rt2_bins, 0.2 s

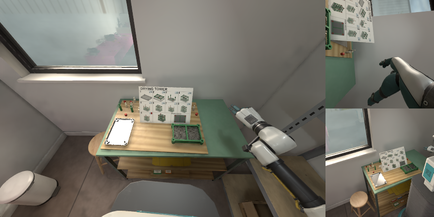R 498 -399 297, 72 -35 -60, 63 68 37, 96, tips 15 -12 123, 24 105 124, 6 106 125, -10 41 66, -22 39 60. Base. Head 4 46. Camera 70 0 762, 69 5 -72, 7 -100 0

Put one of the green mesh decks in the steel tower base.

0 109 121 90 162 165 107 0 128 128 128 128 128 128 128 128 128 128 128 128 128 128 128 128 128 128 128 128
